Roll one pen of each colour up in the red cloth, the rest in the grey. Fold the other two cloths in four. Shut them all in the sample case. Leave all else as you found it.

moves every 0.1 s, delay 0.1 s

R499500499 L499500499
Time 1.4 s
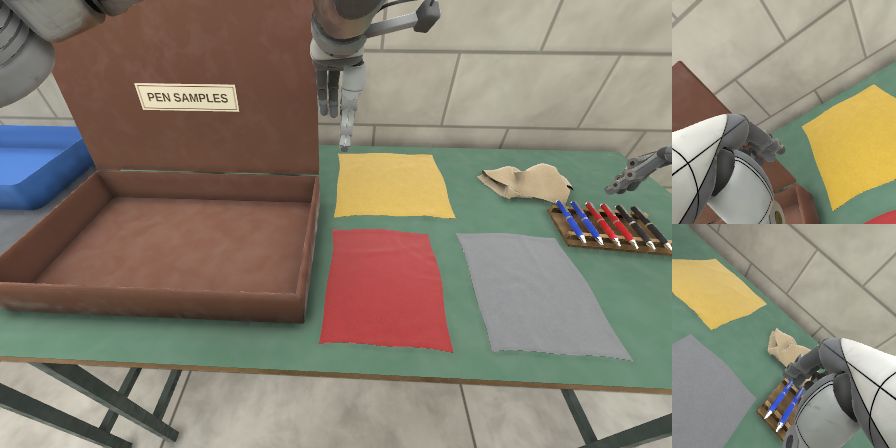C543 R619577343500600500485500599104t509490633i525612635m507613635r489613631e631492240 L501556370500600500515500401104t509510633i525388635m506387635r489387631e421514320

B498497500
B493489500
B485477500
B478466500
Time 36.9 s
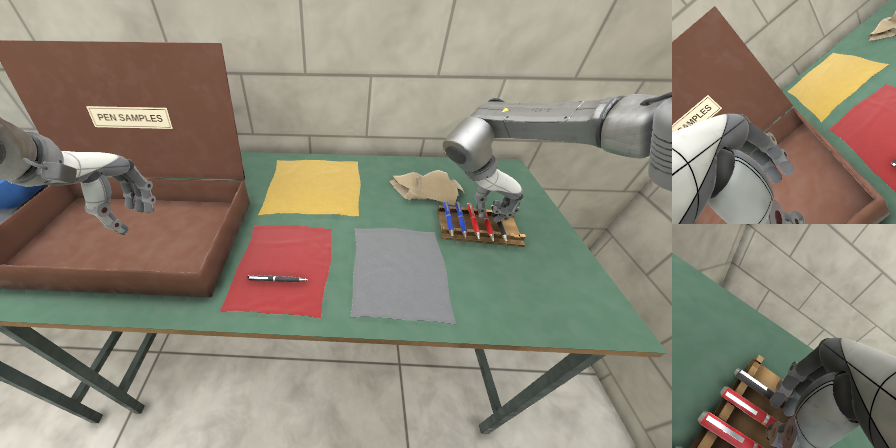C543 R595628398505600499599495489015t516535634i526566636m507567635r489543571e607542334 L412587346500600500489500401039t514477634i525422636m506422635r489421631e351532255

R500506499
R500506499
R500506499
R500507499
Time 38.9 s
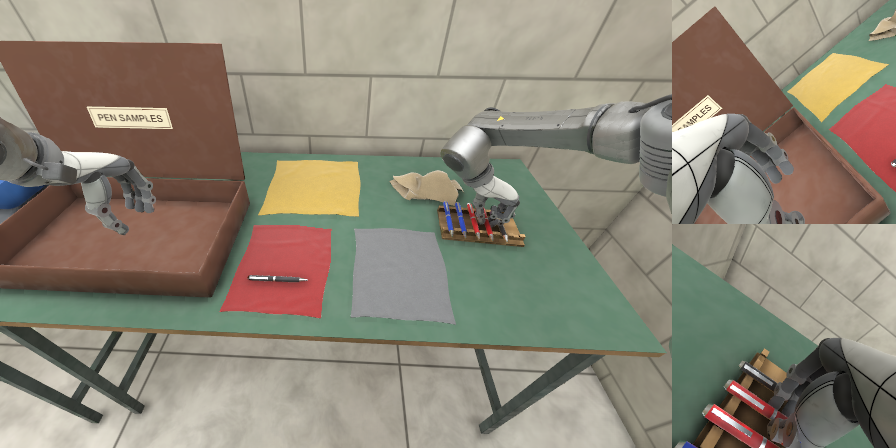C543 R595632398505600499599495489007t517538634i526562636m507562635r489544568e606545335 L412587346500600500489500401039t514477634i525422636m506422635r489421631e351533255

Rt501511497i498493498r500500497
Rt501510496r500501497
Rt501510496r500501497
Rt501510497r500501497
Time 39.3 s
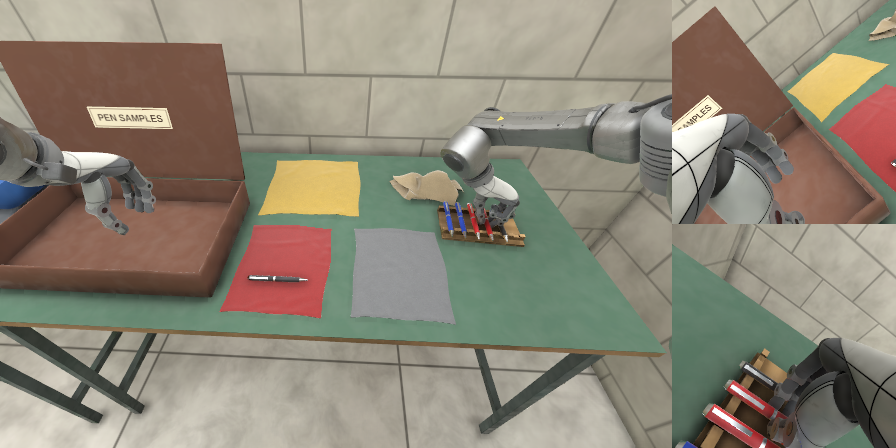C543 R595632398505600499599495489007t517538634i526562636m507562635r489544564e606545335 L412587346500600500489500401039t514477634i525422636m506422635r489421631e351533255

Rt501510497r500501497
Rt501510497
Rt501511497r500501499
R500499499t500511497r500501499
R500495499t500511497
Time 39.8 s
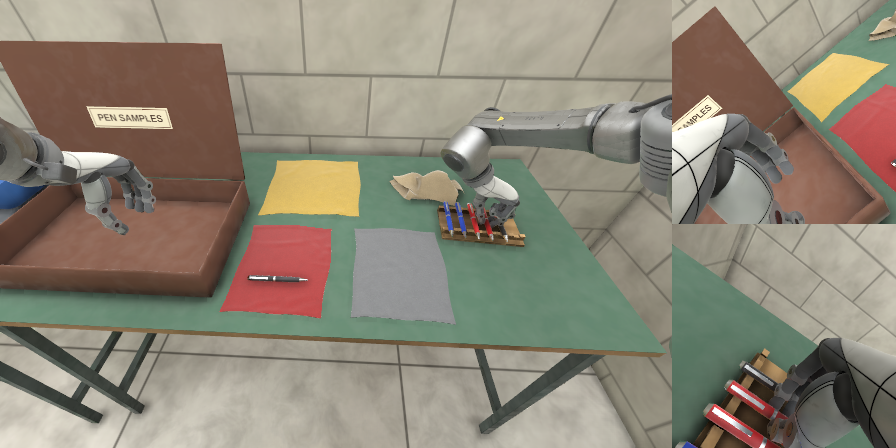C543 R595632398505600499599495489007t517538634i526562636m507562635r489545561e606545335 L412587346500600500489500401039t514477634i525422636m506422635r489421631e351533255

R500491499t500511496
R500489499t500511496
R500489499t500511496
R500490500t500511497
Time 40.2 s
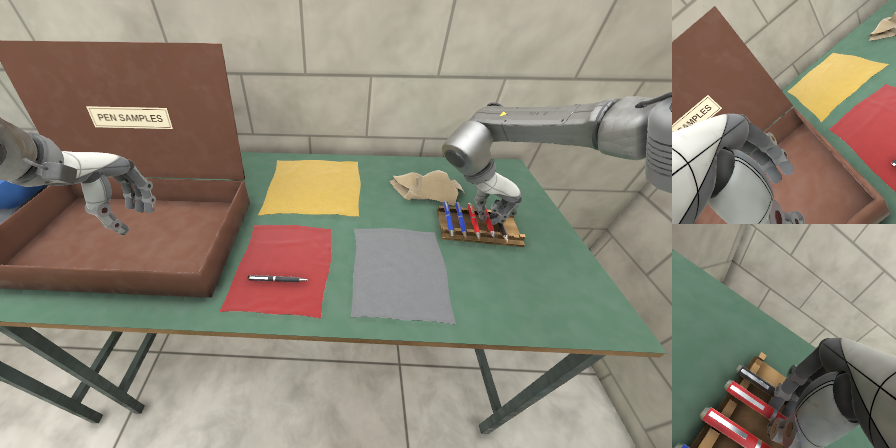C543 R595629398505600499599495489007t517538634i526562636m507562635r489546560e606543334 L412587346500600500489500401039t514477634i525422636m506422635r489421631e351532255

R501492500t500511497
R501496499t500511497
Rt500511497
Rt500511497
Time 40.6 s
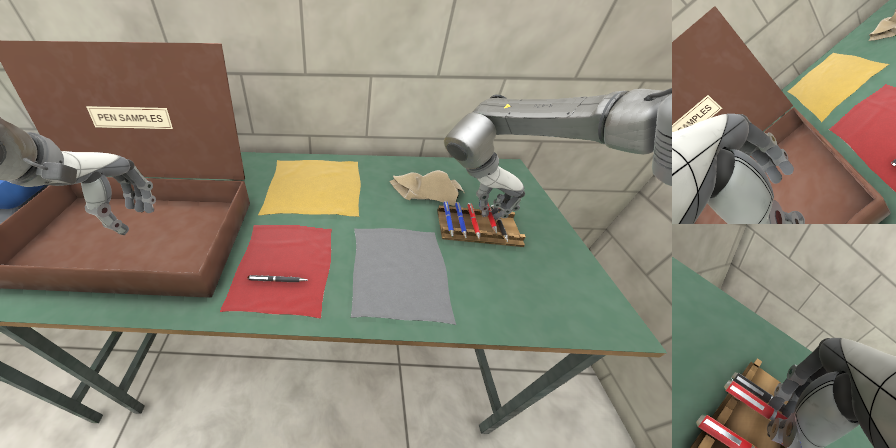C543 R595626398505600499599495489007t516538634i526562636m507562635r489546560e607541334 L412587346500600500489500401039t514477634i525422636m506422635r489421631e351532255

Rt500511497
R497497498500498500500t500511496
R493491496500493500500t500511496
R488485494500488500500t500511496
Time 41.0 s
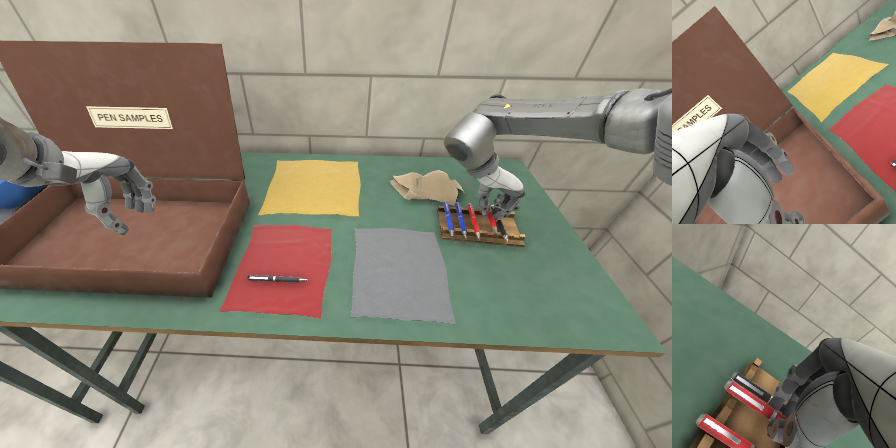C543 R595625398505600499599495490007t516538634i526562636m507562635r489546560e607540334 L412587346500600500489500401039t514477634i525422636m506422635r489421631e351532255

R484480491500484500500t500511497
R477481489499483501500t500511497
R469486489498483502500t500511497m500496499
R462493489497483503500t500511497
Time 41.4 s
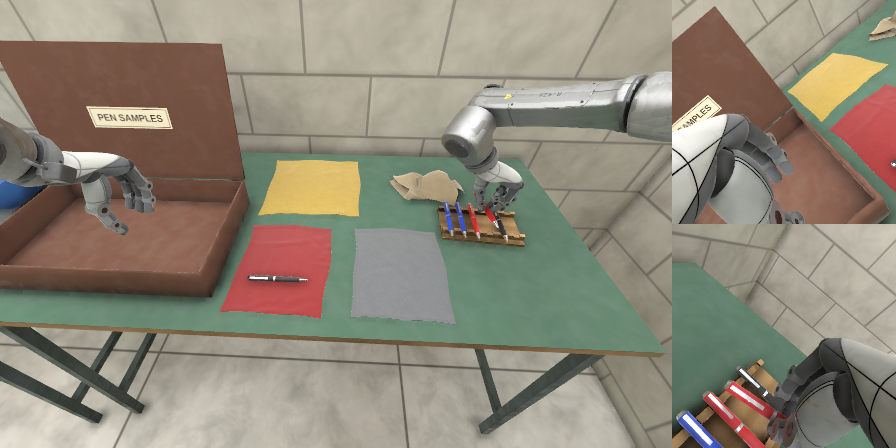C543 R588618395505600500599495511007t516538634i525562636m507562635r489546560e610534331 L412587346500600500489500401039t514477634i525422636m506422635r489421631e351533255

R457499488496483504500t499511496
R454502487495484505500t499511497
R454502487495485505500t499511497
R454501487495485505500t499511497
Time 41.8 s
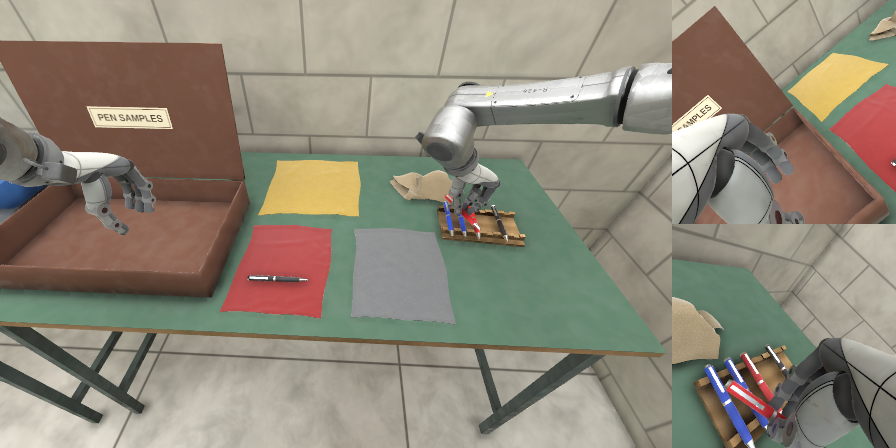C543 R570616389501600495593501536007t517538634i526562636m507562635r489546560e607532332 L412587346500600500489500401039t514477634i525422636m506422635r489421631e351533255

R454502487496484505500t499511497e484498509
R454502488496484505500t499511496
R454502487495485505500t499511496
R454502487495485505500t499511496
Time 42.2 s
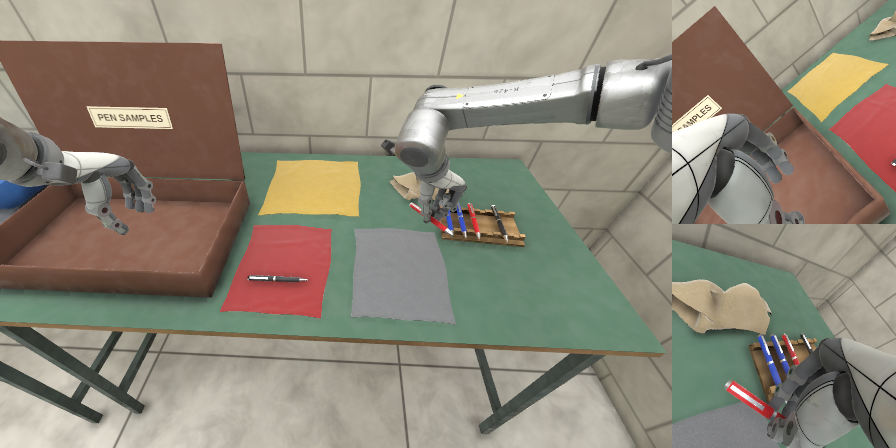C543 R551617383496599488583510556007t516538634i526562636m507562635r489546560e601531335 L412587346500600500489500401039t514477634i525422636m506422635r489421631e351533255

R454502488495484505500t499511497m500495498
R454502488496484505500t499511497
R454502488496485505500t499511497
R454502487496485505500t499511497m499496498
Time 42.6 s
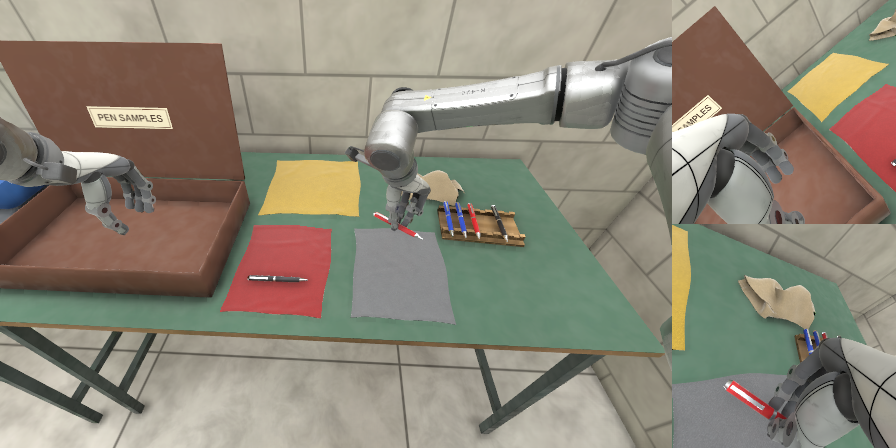C543 R531618377494598480567519572007t516538634i525562636m507562635r489546560e592533339 L412587346500600500489500401039t514477634i525422636m506422635r489421631e351532255

R454502488495485505500t499511497
R453502488495484505500t499511496
R454502487496484505500t499511496
R454502487496485506500t499511496
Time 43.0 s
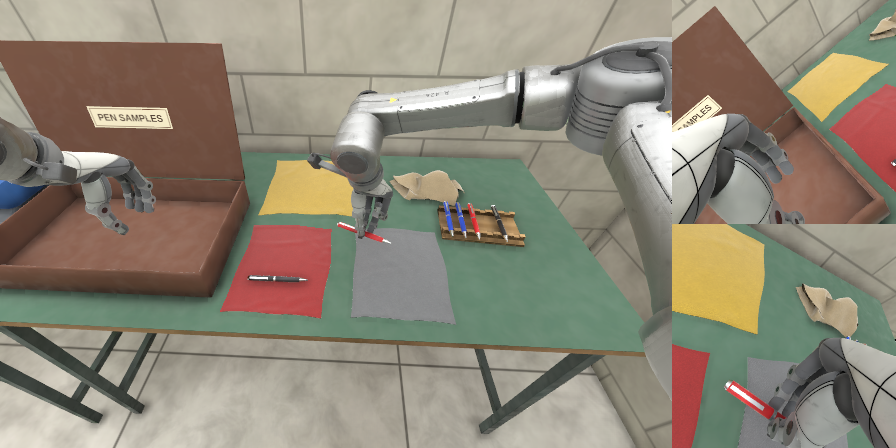C543 R511618371494596471548528583007t516538634i525562636m506562635r489546560e582535343 L412587346500600500489500401039t514477634i525422636m506422635r489421631e351532255

R454502487495485505500t499511497
R453503488495485505500t499511497
R453503488496485505500t499511497e471506505
R455506487497485505500t499511496e471508504
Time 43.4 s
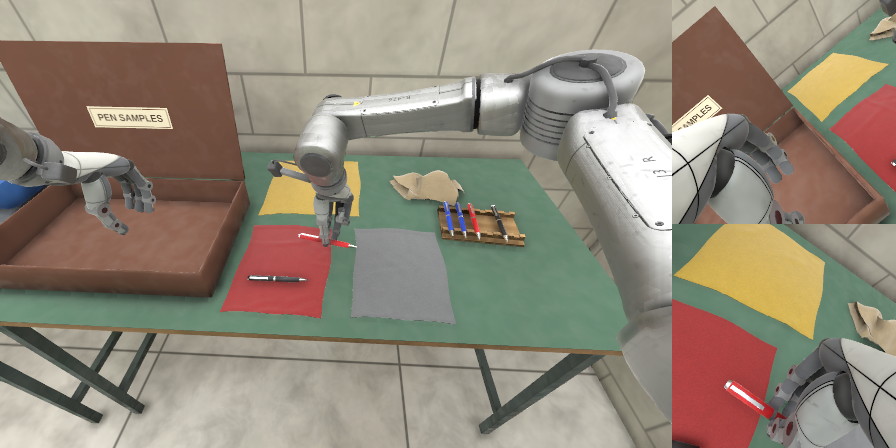C543 R491619365495593463526537589007t516538634i525562636m506562635r489546560e570539346 L412587346500600500489500401039t514477634i525422636m506422635r489421631e351532255

R457512487497487504500t499511496
R463520488498490503500t498511496
R471524490499494502500t498511497
R480523491500497501500t498511497
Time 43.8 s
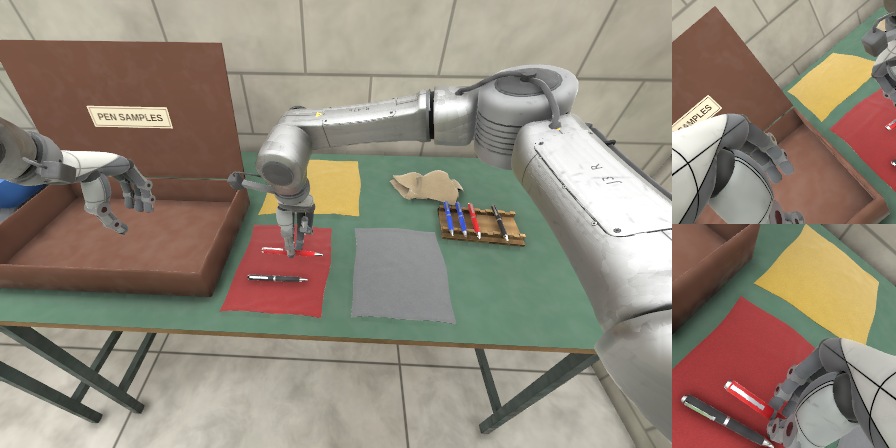C543 R473623359499591458507542590007t516538634i525562636m506562635r489546560e556544347 L412587346500600500489500401039t514477634i525422636m506422635r489421631e352532255

R487518493501498501500t498511497
R493512496t498511496i499494498
Rt498511496
R500501499500500500500t498511496
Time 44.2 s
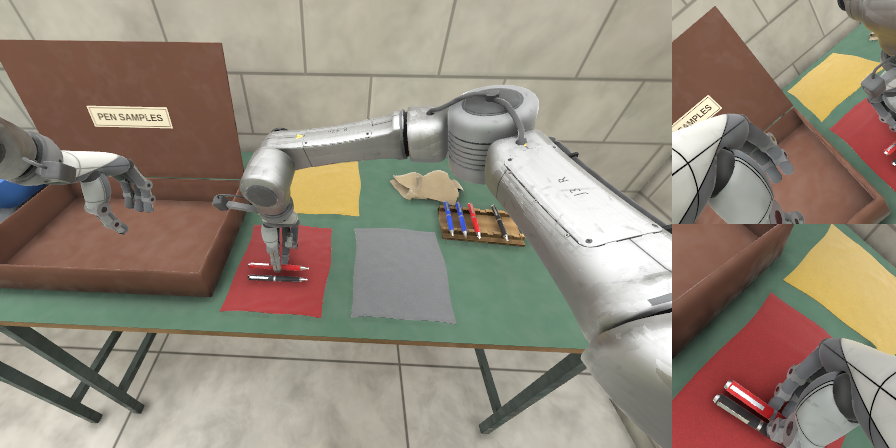C543 R467631357499591458503542591007t516538634i526562636m506562635r489546560e550549347 L412587346500600500489500401039t514477634i525422636m506422635r489421631e352532255

R501500499t498511497
Rt498511497
Rt498511497
Rt498511496
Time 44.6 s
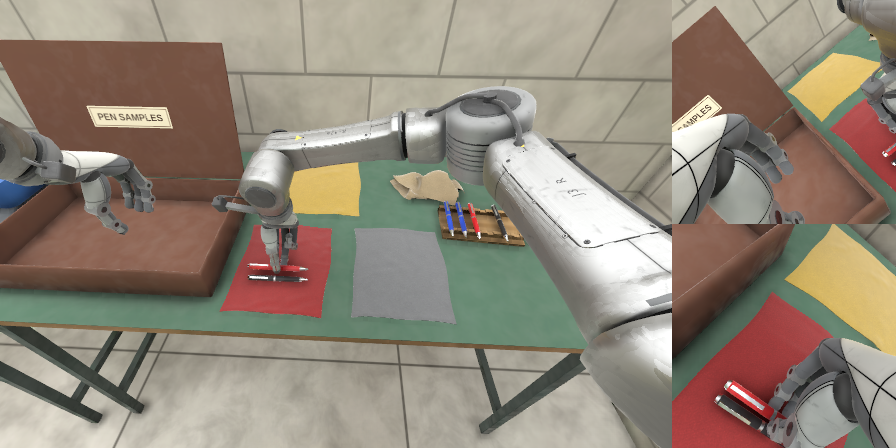C543 R466631357499591458503542591007t516538634i526562636m506562635r489546560e550549347 L412587346500600500489500401039t514477634i525422636m506422635r489421631e352532255

R502500499t498511496
Rt498511496
Rt498511497
Rt498511497
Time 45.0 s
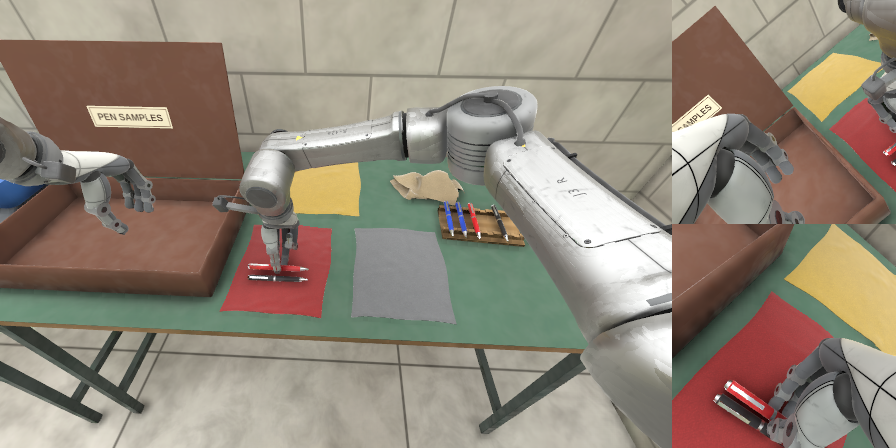C543 R467631356499591458503542591007t517538634i526562636m506562635r489546560e550549347 L412587346500600500489500401039t514477634i525422636m506422635r489421631e352532255

Rt498511497
R501501500t497511496
R501502500t497511496
R501504499t497511496
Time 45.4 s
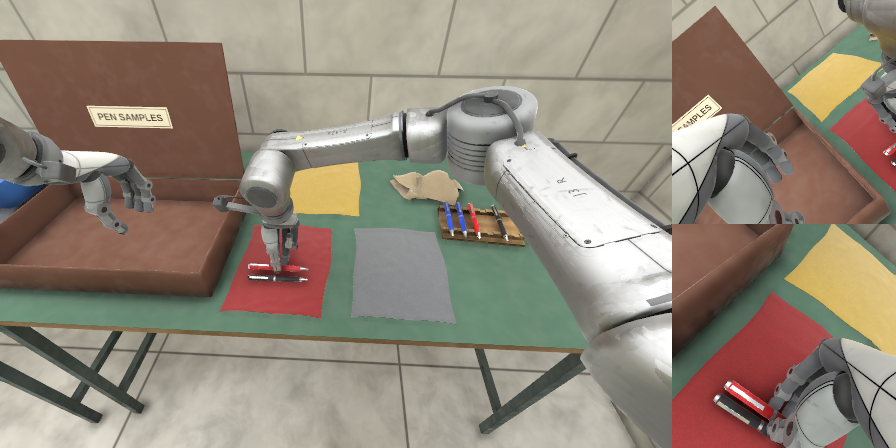C543 R467631357499591458503542591007t516538634i526562636m506562635r489546560e550549347 L412587346500600500489500401039t514477634i525422636m506422635r489421631e352532255

R501505499t497511497
R500505499t497511497
R500505500t497511497
R501505500t497511496m500496498
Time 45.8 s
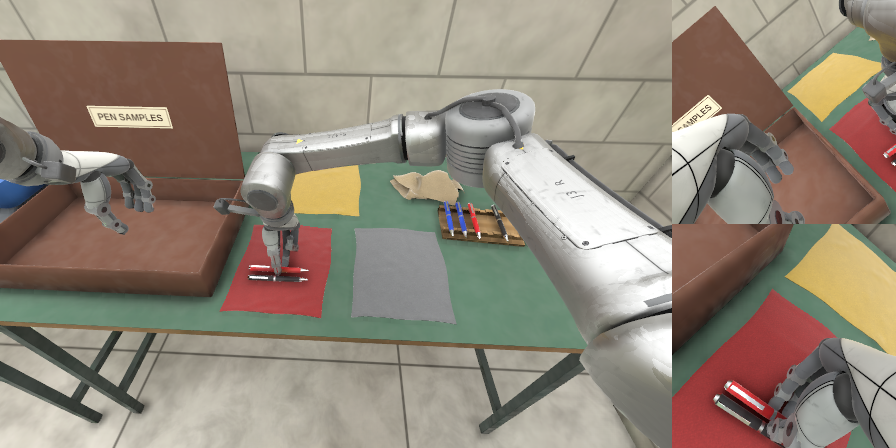C543 R467633357499591458503542591007t516538634i526562636m506562635r489546560e550550347 L412587346500600500489500401039t514477634i525422636m506422635r489421631e352532255

R501503499t497511496
Rt497511496
Rt497511496
Rt497511496
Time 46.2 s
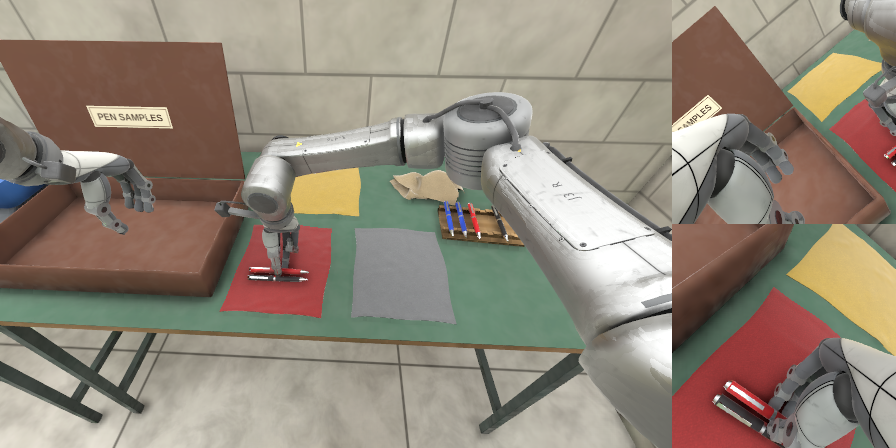C543 R467634357499591458503542591007t516538634i526562636m507562635r489546560e549551347 L412587346500600500489500401039t514477634i525422636m506422635r489421631e352532255

Rt498508498i499495499m500497499
R501500500t499503499i500498499m500499499
Rt500499500i500501500m500501500
R501499501
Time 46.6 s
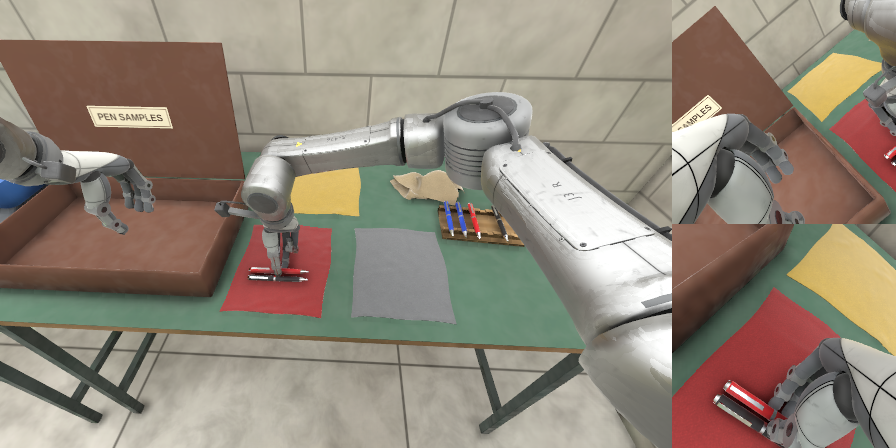C543 R467634357499591458503542591008t516537634i526562636m507562635r489546560e549551347 L412587346500600500489500401039t514477634i525422636m506422635r489421631e352532255

Ri500501500m500501500
R501499500t500499500i500501500m500501500
Rt499497500i500505500m500504500r500499503
Rt499495500i500506499m500505500r500498506
